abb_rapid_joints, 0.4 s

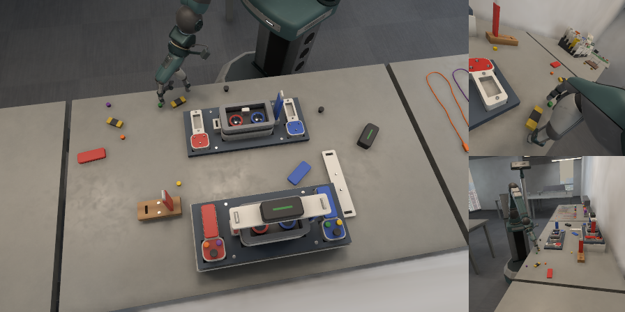R joints -11 26 120 -5 21, 589 126 41, 4 23 -97, 99 -11 1, 52, tips 15 1 125, 15 93 125, 6 44 75. Torso joints 487. Base. Camera 806 658 826, -27 -28 -92, -77 64 3
MoveAbsJ [-10.6,25.9,119.6,-5.2,21.3], vmax, fine, tool0;
g_MoveTo 52.2;
Set_thumb [14.8,1.0,124.6];
Set_index [15.2,92.9,125.4];
Set_middle [6.0,43.6,74.7];
Set_torso [486.6];
Set_base [0.0,0.0,0.0];

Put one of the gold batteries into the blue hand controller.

MoveAbsJ [-10.5,28.3,119.9,-8.0,21.1], vmax, fine, tool0;
g_MoveTo 42.7;
Set_thumb [14.8,7.8,124.6];
Set_index [15.2,84.3,125.4];
Set_middle [6.0,43.7,75.0];
Set_base [0.1,0.0,0.0];
